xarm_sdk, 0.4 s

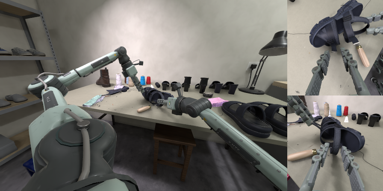R 451 472 56, 19 92 -33, 94 -26 -20, 37. L 375 621 101, 45 -5 -89, -3 -100 4, 34. Camera 112 82 287, 44 82 -36, 88 -47 0
right.set_servo_cartesian([451.3, 472.3, 55.8, -148.7, -67.3, 45.0])
right.set_gripper_position(271)
left.set_servo_cartesian([375.2, 621.4, 101.3, 177.3, -26.9, -0.6])
left.set_gripper_position(247)

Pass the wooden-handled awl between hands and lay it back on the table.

right.set_servo_cartesian([450.4, 463.1, 58.7, -149.0, -66.5, 45.0])
right.set_gripper_position(315)
left.set_servo_cartesian([368.5, 619.8, 101.5, 177.4, -26.7, -0.2])
